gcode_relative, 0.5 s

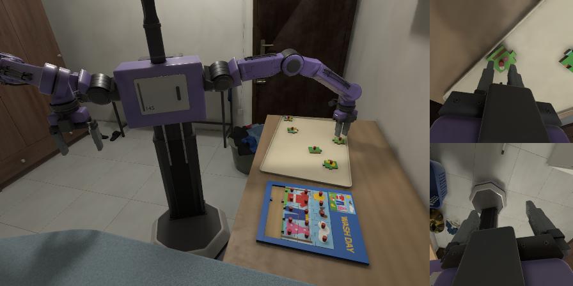R 381 -248 295, 0 0 -100, 0 -100 0, 94. L 117 828 51, 0 0 -100, 9 -100 0, 30. Base. Camera 1068 89 649, -86 9 -50, 15 99 -7

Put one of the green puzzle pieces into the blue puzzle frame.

T2 G91 G1 X2.9 Y0.3 Z-23.6
